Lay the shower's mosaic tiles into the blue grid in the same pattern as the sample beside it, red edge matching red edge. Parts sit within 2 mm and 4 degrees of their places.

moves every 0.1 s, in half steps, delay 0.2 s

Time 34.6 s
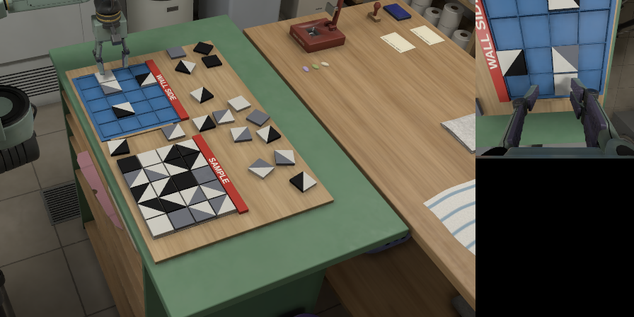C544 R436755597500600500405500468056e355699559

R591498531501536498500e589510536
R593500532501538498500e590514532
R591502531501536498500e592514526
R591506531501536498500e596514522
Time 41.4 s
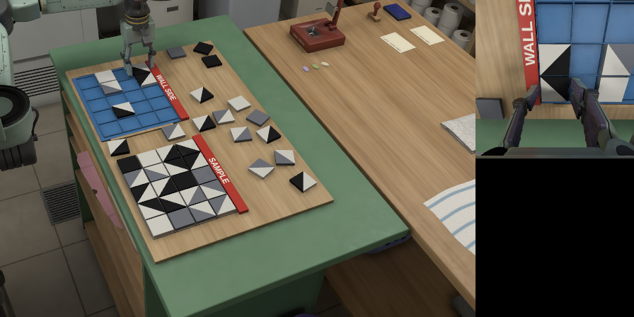C544 R450762605500600500410500456056e368703566

R511472512
R527474527
R546480548500502500500e564494513
R562488563e587502517
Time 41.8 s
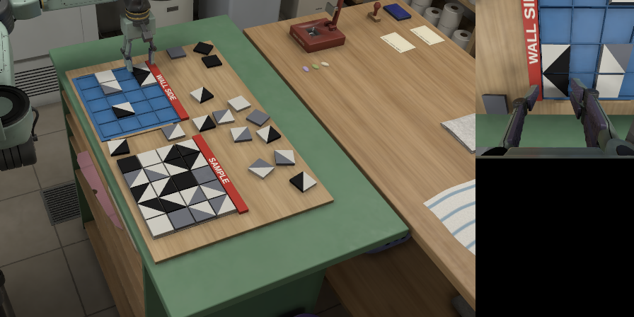C544 R451757607500600500410500456056e372702567

R570502573500504500500e604514518
R573514575e615522514
R564518567503502500500
R549518550503502500500
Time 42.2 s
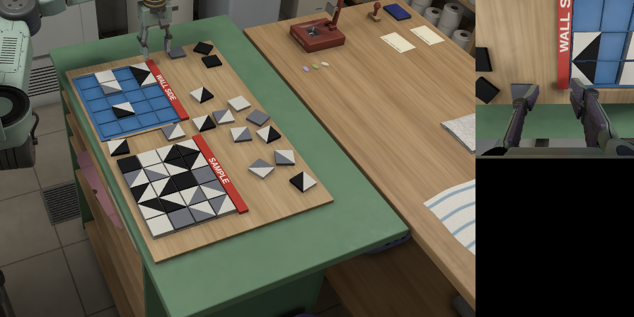C544 R464756620500600499409500459056e394704570

R532514534
R519510521
R507504511
hold
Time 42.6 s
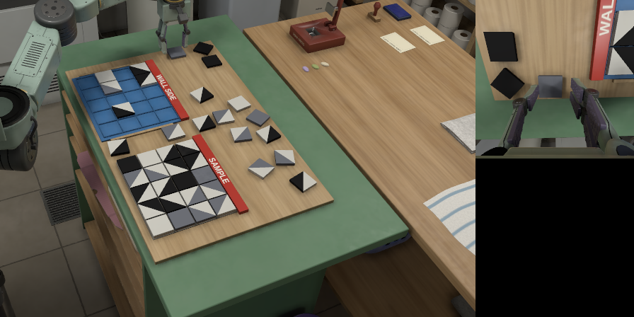C544 R474759630500600499409500459056e408708570

hold
hold
hold
R501510498
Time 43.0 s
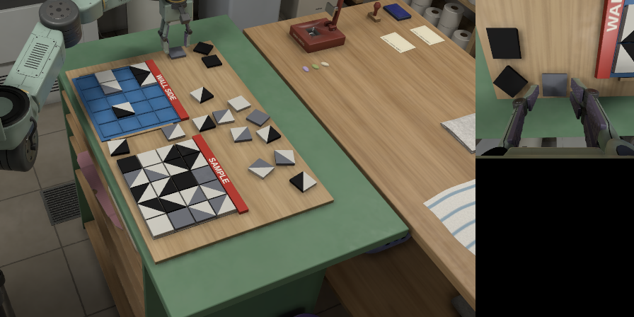C544 R474759631500600500409500459056e408708570

R501520498
R501522498
R500514500
R500506500
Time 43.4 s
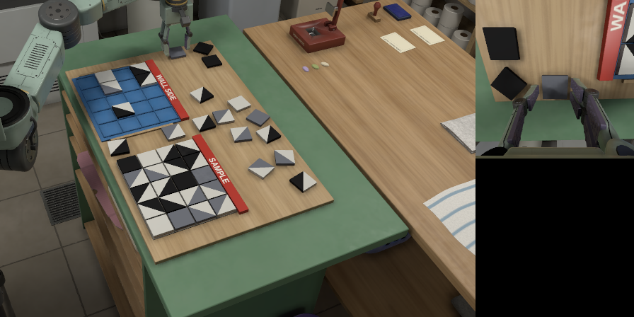C544 R474762630500600500409500459056e407710570

hold
R500500500500500500488
hold
hold
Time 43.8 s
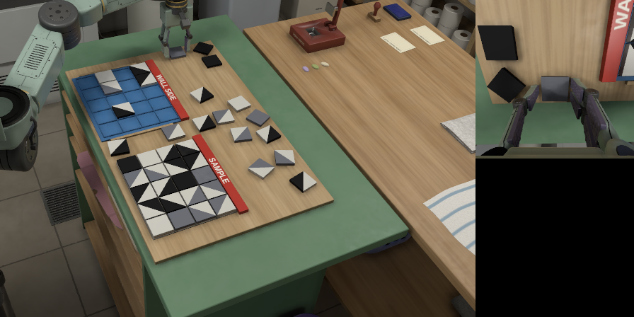C544 R474763630500600500409500459056e407710571

hold
R500500500500500500494
hold
hold
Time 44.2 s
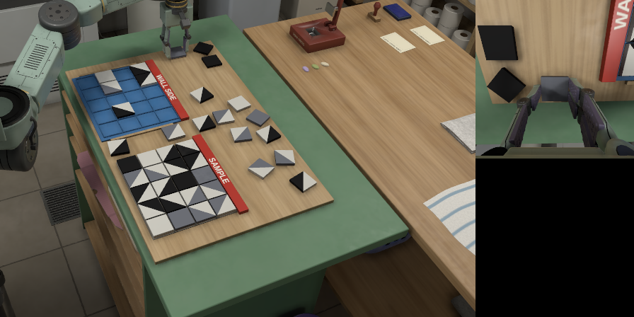C544 R474763630500600500409500459047e407710571

hold
R500498500
R500486500
R500474497
R496466486
R493466471
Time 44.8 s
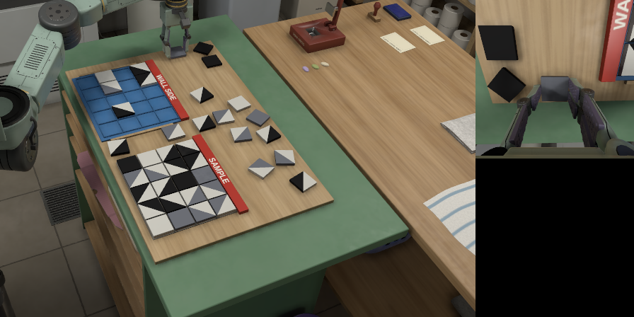C544 R474761630500600500409500459047e407709570

R486472450500498500500e447470498
R482482431e431470496
R474490414e421474495
R473494406497498500500e424480492
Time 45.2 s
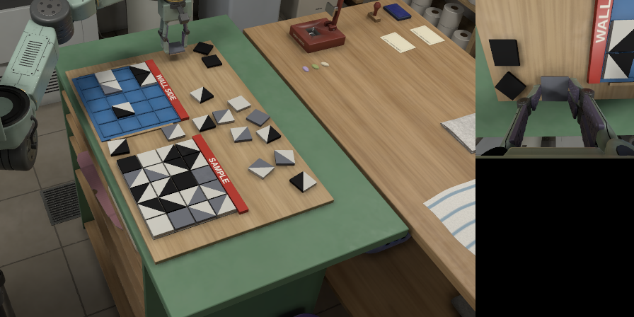C544 R472755623500600501409500459047e397703570

R473496403e431480490
R473500403497498500500
R475506404
R475512410
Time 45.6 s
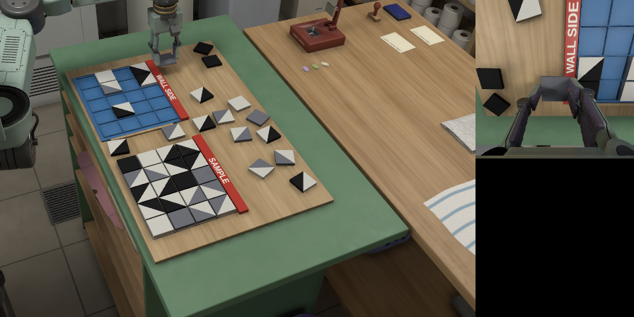C544 R467754603500600501409501458047e382699568

R480514427499498502500e465492489
R486516445e476492491
R491512464
R495508481
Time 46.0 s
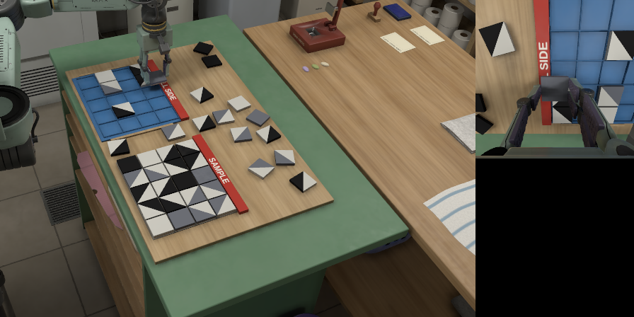C544 R462756586500600501410500457047e373697566

R498504490
R500502497
hold
hold
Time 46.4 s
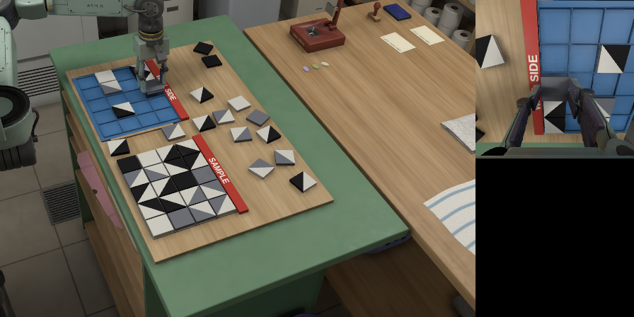C544 R461758582500600500410500456047e372698565

hold
R500508500
R502516501
R502516501
R500512500
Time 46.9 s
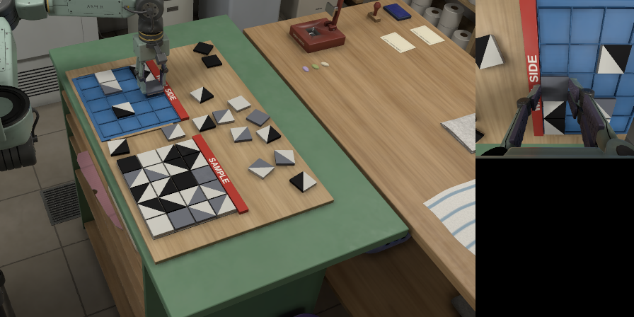C544 R461760582500600500410500456047e372698566

R498508499
R500504500500500500510
R500502500500500500509
hold
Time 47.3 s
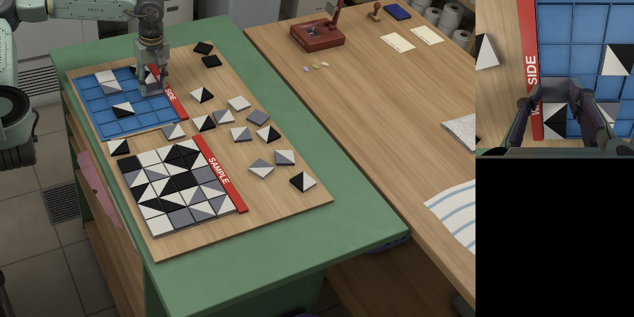C544 R461762582500600500410500457048e372699566

R499500502
hold
hold
R500498500
